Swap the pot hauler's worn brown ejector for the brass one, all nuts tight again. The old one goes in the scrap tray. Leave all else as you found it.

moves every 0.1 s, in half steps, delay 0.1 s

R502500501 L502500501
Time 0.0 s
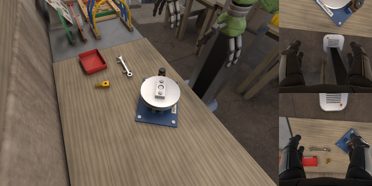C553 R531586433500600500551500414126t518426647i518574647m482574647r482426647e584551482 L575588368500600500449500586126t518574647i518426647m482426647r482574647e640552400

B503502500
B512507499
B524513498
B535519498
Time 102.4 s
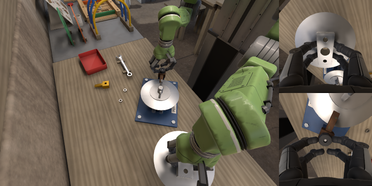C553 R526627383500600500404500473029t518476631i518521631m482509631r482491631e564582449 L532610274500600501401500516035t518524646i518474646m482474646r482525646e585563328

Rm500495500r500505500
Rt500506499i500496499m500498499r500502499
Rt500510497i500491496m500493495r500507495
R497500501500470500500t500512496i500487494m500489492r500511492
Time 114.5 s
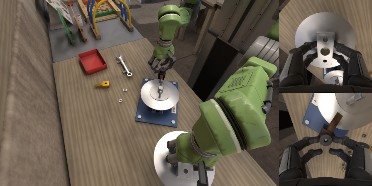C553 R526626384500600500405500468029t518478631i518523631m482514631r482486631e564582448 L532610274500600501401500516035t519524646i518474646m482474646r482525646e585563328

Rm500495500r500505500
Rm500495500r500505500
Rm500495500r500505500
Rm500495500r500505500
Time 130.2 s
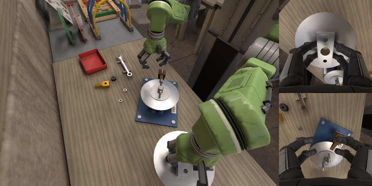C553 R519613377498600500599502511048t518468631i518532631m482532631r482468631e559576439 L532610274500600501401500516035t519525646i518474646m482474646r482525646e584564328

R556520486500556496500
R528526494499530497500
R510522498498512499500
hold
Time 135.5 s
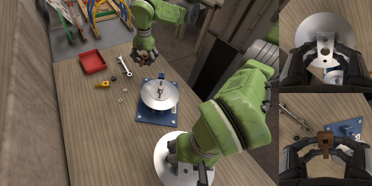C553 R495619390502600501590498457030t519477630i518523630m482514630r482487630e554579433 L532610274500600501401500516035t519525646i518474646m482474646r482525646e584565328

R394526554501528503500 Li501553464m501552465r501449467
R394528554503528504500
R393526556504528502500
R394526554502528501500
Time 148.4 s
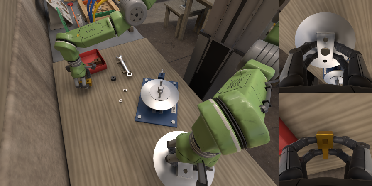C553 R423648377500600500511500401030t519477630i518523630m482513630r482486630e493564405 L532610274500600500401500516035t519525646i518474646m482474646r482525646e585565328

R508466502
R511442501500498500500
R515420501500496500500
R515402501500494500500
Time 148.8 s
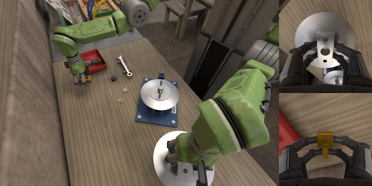C553 R425637377500600499512499401030t519477630i518523630m482513630r482486630e497566406 L532610274500600500401500516035t519525646i518474646m482474646r482525646e585565328

R517396502501494498500
R515398501501496498500
R513410500501496498500
R509432500501496498500
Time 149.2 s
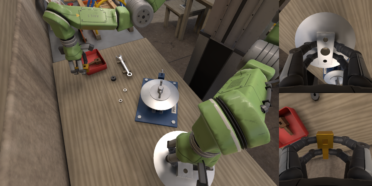C553 R428617377500600500516500401030t519477630i518523630m482513630r482486630e499566407 L532610274500600500401500516035t519525646i518474646m482474646r482525646e585565328

R506454501
R505476503
R504490502
hold
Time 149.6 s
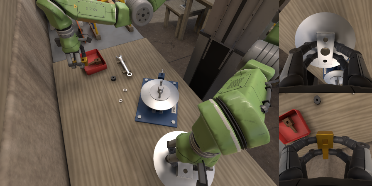C553 R428612377500600500517500401030t519477630i518523630m482513630r482486630e499564407 L532610274500600500401500516035t519525646i518474646m482474646r482525646e585565328

hold
R502496496500498500500 L504494500 B500500499
R501496489 L508494497500498500500 B498500496
R499496479500496500500 L513494493500496500500 B497501492
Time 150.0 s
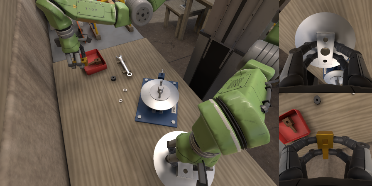C553 R428612377501600500517500401030t519477630i518523630m482513630r482486630e498564406 L532611274500600501401500516035t519525646i518474646m482474646r482525646e585565328

R497496470500494500500 L517492488500494500500 B495502487
R497494461499494502500 L521492484500494500500 B494502484
R499494453499492502500 L523494480500492500500 B493502481
R497494449500492500500t500514492r500519489 L524494479499492502500 B492502480
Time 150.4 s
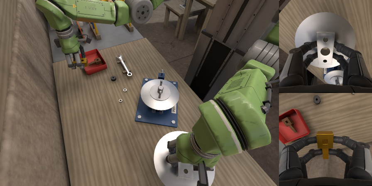C553 R428612376500600500518500402030t519477630i518523630m482513630r482486630e499562407 L532610274500600501401500515035t519525646i518474646m482474646r482525646e585565328

R495496448500492500500 L524494479497492501500 B492502479
R496496451499492502500 L523494480498492499500 B493502480
R496494455499492502500 L521494484500492500500 B494502482
R496494460498494499500 L517492484500494500500 B494502484
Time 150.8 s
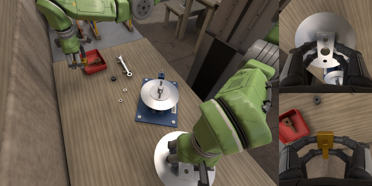C553 R428611376500600501518501402031t520477630i518523630m482513630r482486630e499557408 L532610273500600500401500516035t519525646i518474646m482474646r482525646e585565328

R497496470498496499500 L515494488500496500500 B495501488
R502496483499496502500 L510494494500496500500 B497501492
R503496495 L507494499
hold
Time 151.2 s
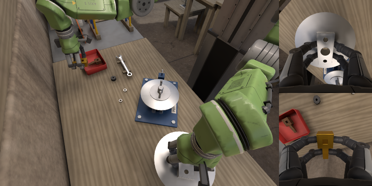C553 R429611376500600500518500402031t520477630i518523630m482513630r482486630e499555408 L533610273500600500401500515035t519525646i518474646m482474646r482525646e585565328

hold
hold
hold
hold
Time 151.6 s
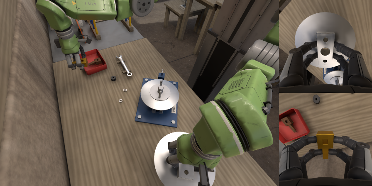C553 R428612376500600500518500402031t520477630i518523630m482513630r482486630e499555408 L532611273500600500401500515035t519525646i518474646m482474646r482525646e585565328

R521494504500494500500
R543496504500486500500
R573496501500474500500
R600496501500466500500
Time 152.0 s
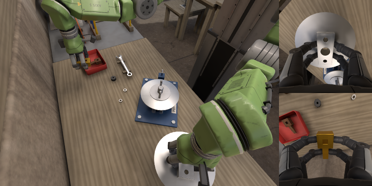C553 R439611376499600500531500405031t520477630i518523630m482513630r482486630e506561410 L532611273500600500401500515035t519525646i518474646m482474646r482525646e585565328

R617496503503460499500i501480490m501482490r501519489
R624498502503456499500
R625498500501456498500
R625498500502456496500
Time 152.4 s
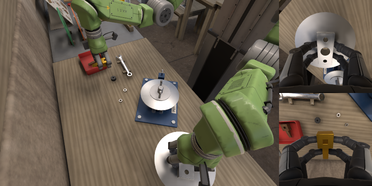C553 R462611376499600501556501417031t520477630i518523630m482513630r482486630e526570415 L533610273500600500401500515035t519525646i518474646m482474646r482525646e585565328

R624498502502454496500
R624500502502454496500
R624500502502456496500
R625498500502456496500
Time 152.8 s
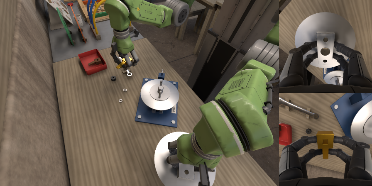C553 R491611375499600502582502443031t520477630i518523630m482513630r482486630e544573423 L533611273500600500401500515035t519525646i518474646m482474646r482525646e585565328

R625498500504456497500i501480490m501482489r501519489
R624500502501456498500
R622502503501456498500
R611508502502460496500
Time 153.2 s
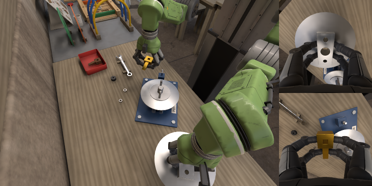C553 R517611375498600503596502471031t520477630i518523630m482513630r482486631e556573434 L533610273500600500401500515035t519525646i518474646m482474646r482525646e585565328

R584522502502468496500
R556536504502480496500i501480490m501482489r501519489
R530540502499490497500i501480490m501482489r501519489
R511536501i501480490m501482489r501519489
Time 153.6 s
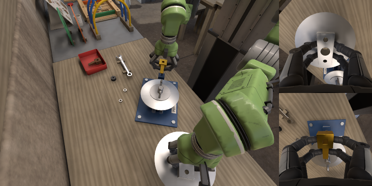C553 R527619375499600503599501484031t520477630i518523630m482513630r482486631e559576441 L533611273500600500401500515035t519525646i518474646m482474646r482525646e585565328

R502524501i501480490m501482489r501519489
R503510504i501480490m501482489r501519489
R503500504500500500500i501480490m501482489r501519489
Ri501480490m501482489r502519489
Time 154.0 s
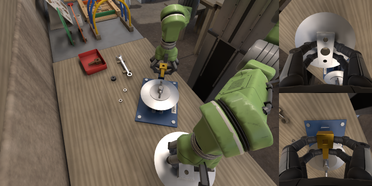C553 R527621375500600503599501484031t520477630i518523630m482513630r482486631e559577441 L533611273500600500401500515035t519525646i518474646m482474646r482525646e585565328

R501498503i502480490m502482489r502519489
Ri502480490m502482489r502519489
Ri502480490m502482489r502519489
Ri502480490m502482489r502519489
Ri502480490m502482489r502519489
Ri502480490m502482489r502519489
Ri502480490m502482489r502519489
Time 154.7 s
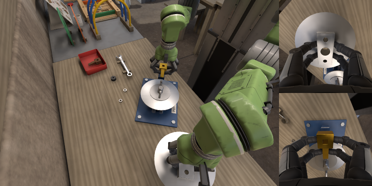C553 R527621375500600503599501484031t520477630i518523630m482513630r482486631e559577441 L533610273500600500401500515035t519525646i518474646m482474646r482525646e585565328

Ri502480490m502482489r502519489
R502498505i502480490m502482489r502519489
Ri502480490m502482489r502519489
R500498504i502480490m502482489r502519489
Ri502480490m502482489r502519489
R501498503i502480490m502482489r502519489
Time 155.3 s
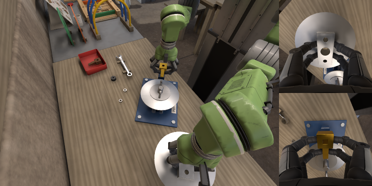C553 R527622375500600503599501484031t520477630i518523630m482513630r482486631e559577441 L533611273500600500401500515035t519525646i518474646m482474646r482525646e585565328

Ri502480490m502482489r502519489
R502500501i502480490m502482489r502519489
R502504501496498498500i502480490m502482489r502519489
R502508501i502480490m502482489r502519489
R502508501496498498500i502480490m502482489r502519489
R501510503i502480490m502482489r502519489
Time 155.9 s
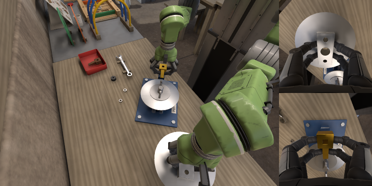C553 R527623375501600501599500485031t520477630i518523630m482513630r482486631e559578442 L533611273500600500401500515035t519525646i518474646m482474646r482525646e585565328

R501510503i502480490m502482489r502519489
R503508504i502480490m502482489r502519489
R503508504i502480490m502482489r502519489
R501508503i502480490m502482489r502519489
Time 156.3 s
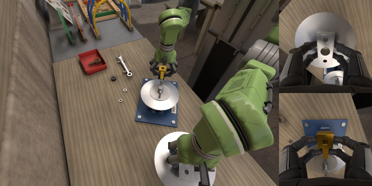C553 R527626375501600501599499485031t520477630i518523630m482513630r482486631e560579442 L533611273500600500401500515035t519525646i518474646m482474646r482525646e585565328

R501510503i502480490m502482489r502519489
R501510503i502480490m502482489r502519489
R503508504i502480490m502482489r502519489
R503508504i503480490m503482489r503519489
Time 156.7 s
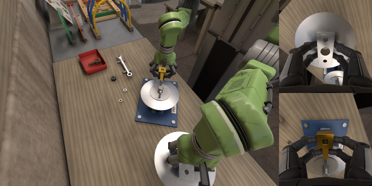C553 R527629375501600501599499485031t520477630i518523630m482513630r482486631e560579443 L533611273500600500401500515035t519525646i518474646m482474646r482525646e585565328

R501508503i503480490m503482489r503519489
R501508503i503480490m503482489r503519489
R501508503i503480490m503482489r503519489
R501508503i503480490m503482489r503519489
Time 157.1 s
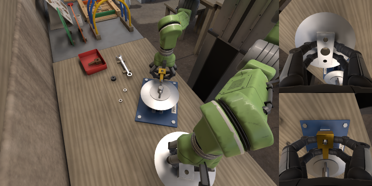C553 R527631375501600501599499485031t520477630i518523630m482513630r482486631e560580443 L533611273500600500401500515035t519525646i518474646m482474646r482525646e585565328

Ri503480490m503482489r503519489
Ri503480490m503482489r503519489
Ri503480490m503482489r503519489
Ri503480490m503482489r503519489
R503500504t499510495i502486494m502487493r502513493
Rt500502499i500496499m500497499r500503499
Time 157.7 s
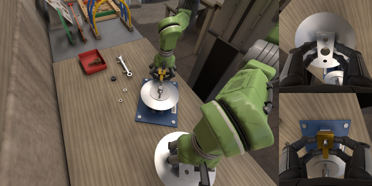C553 R527632375501600501599499485031t520477630i518523630m482513630r482486631e560580443 L533611273500600500401500515035t519525646i518474646m482474646r482525646e585565328

R501500503t500499500i500501500m500501500r500499500
Rt500498500i500501500
Rt500498500i500501500m500502500r500498500
Rt500498500i500502500m500502500r500498500
Rt500494500i500507500m500510500r500490500
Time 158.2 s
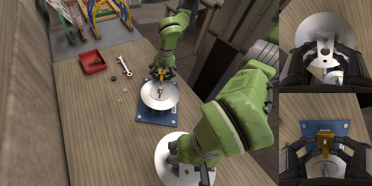C553 R527632375501600501599499485036t520474630i518526630m482516631r482484631e560580443 L533611273500600500401500515035t519525646i518474646m482474646r482525646e585565328

Rt500491504i500512506m500517500r500484500
Rt499495502i500508505m500514500
Rt499499500i500502501
Ri500497496
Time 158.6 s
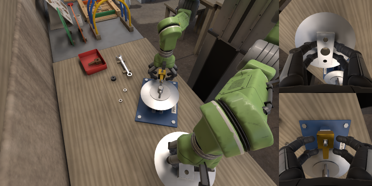C553 R527632375501600501599499485053t519467632i518535635m482530631r482470631e560580443 L533611273500600500401500515035t519525646i518474646m482474646r482525646e585565328

hold
R501498503
R501492503
R501482503
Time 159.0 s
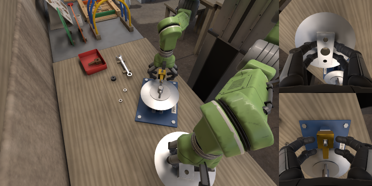C553 R527631375501600501599499485049t519468631i518532631m482532631r482468631e560580443 L533611273500600500401500515035t519525646i518474646m482474646r482525646e585565328

R501472503
R503462504t500503500i500496500m500496500r500504500
R503452504t500505500i500495500m500495500r500505500
R496446503500496500500
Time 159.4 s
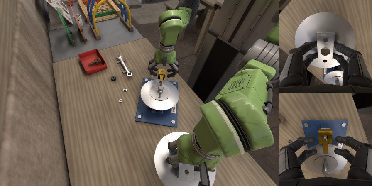C553 R527623375501600500599499485043t519470631i518529631m482529631r482471631e560578442 L533611273500600500401500515035t519525646i518474646m482474646r482525646e585565328

R483444507500484500500t500502499i500499499m500499499r500501499
R462454514500466500500i500499500m500499500r500501500
R431482521500440500500t500501500
R408512528500420500500e491480473 Le498500499
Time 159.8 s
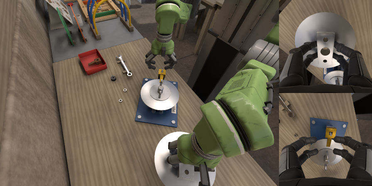C553 R516615378501600500598499518039t519473631i518527631m482527631r482473631e559574439 L533610273500600500401500515035t519525646i518474646m482474646r482525646e585565328

R395534530499408502500
R391550530499406502500
R393560531499406502500
R393564531498406504500
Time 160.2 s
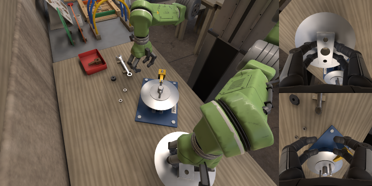C553 R493626384502600501564498576038t519473631i518527631m482527631r482473631e553573432 L533611273500600500401500515035t519525646i518474646m482474646r482525646e585565328

R394566532498406504500
R397562531498410504500
R403560528498414504500
R414554524498424504500
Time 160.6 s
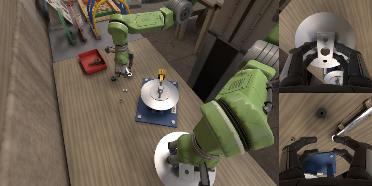C553 R471640390501600501506499600038t519473631i518527631m482527631r482473631e541573426 L533610273500600500401500515035t519525646i518474646m482474646r482525646e585565328

R440540517498446504500
R465526512498468504500
R488512505
hold
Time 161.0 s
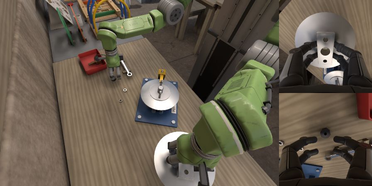C553 R464645392500600500485500599038t519473631i518527631m482527631r482473631e534573424 L533611273500600500401500515035t519525646i518474646m482474646r482525646e585565328

R502498501
hold
R501500503500500500500
R501500503
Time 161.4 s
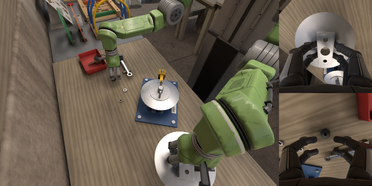C553 R465645392500600500485500599038t519473631i518527631m482527631r482473631e534573424 L533610273500600500401500515035t519525646i518474646m482474646r482525646e585565328

R501502503
R502508501
R502518501
R502528501
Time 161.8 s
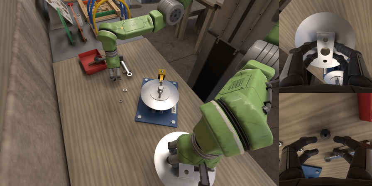C553 R464648391500600500485500599038t519473631i518527631m482527631r482473631e534573424 L533610273500600500401500515035t519525646i518474646m482474646r482525646e585565328

R501532503t500503500i500496500m500496500r500504500
R503530504t500504500i500495500m500495500r500505500
R501522503t500504500i500495500m500495500r500505500
R502516501t500503500i500495500m500495500r500505500
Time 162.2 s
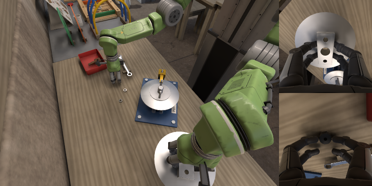C553 R464654391500600500485500599029t519477631i518522631m482522631r482478631e533574423 L533611273500600500401500515035t519525646i518474646m482474646r482525646e585565328

R502508501t500502500i500495500m500495500r500505500
R503504504t500502500i500495500m500495500r500505500
Rt500498500i500501500m500495500r500505500
Ri500501500m500495500r500505500
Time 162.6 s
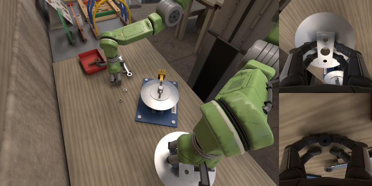C553 R465655392500600500485500599026t519478631i518520631m482517631r482483631e533574423 L533610273500600500401500515035t519525646i518474646m482474646r482525646e585565328

Rm500495500r500505500
Rm500495500r500505500
Rm500495500r500505500
Rm500495500r500505500
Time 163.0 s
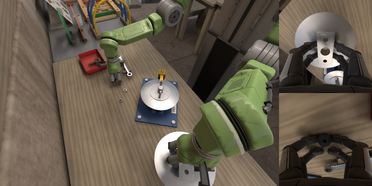C553 R465655392500600500485500599028t519476631i518520631m482510631r482490631e533574423 L533611273500600500401500515035t519525646i518474646m482474646r482525646e585565328

Rm500495500r500505500
Rm500495500r500505500
R502496501t500506499i500495498m500497498r500503498
R502492501t500510497i500490496m500493495r500507495
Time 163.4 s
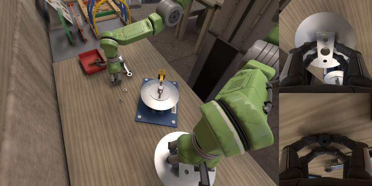C553 R465654392500600500485500599027t519478631i518520631m482507631r482493631e533574423 L533610273500600500401500515035t519525646i518474646m482474646r482525646e585565328

R501488503t500513495i500486493m500489492r500512492
R501484503i500486493m500489493
R501482503i500485493
R501482503
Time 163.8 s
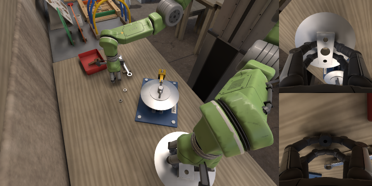C553 R465651392500600500485500599023t519481631i518519630m482506629r482494630e534574424 L533610273500600500401500515035t519525646i518474646m482474646r482525646e585565328

R501486503
hold
hold
R502488501500498500500
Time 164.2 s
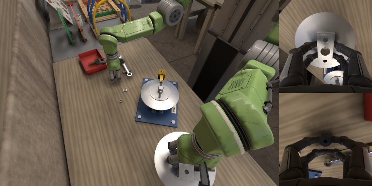C553 R465650392500600500485500599023t519481631i518519631m482506629r482494630e534574424 L533610273500600500401500515035t519525646i518474646m482474646r482525646e585565328

R509474500500496500500
R525456499500488500500
R547444497500476500500
R571438493500464500500
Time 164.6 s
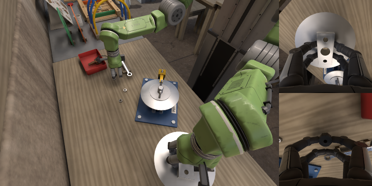C553 R469642391500600500476500597023t519481631i518519631m482506629r482494630e539573425 L532611273500600500401500515035t519525646i518474646m482474646r482525646e585565328

R589438491500454500500
R601438490501448498500
R604440489501446498500
R602442489499446497500
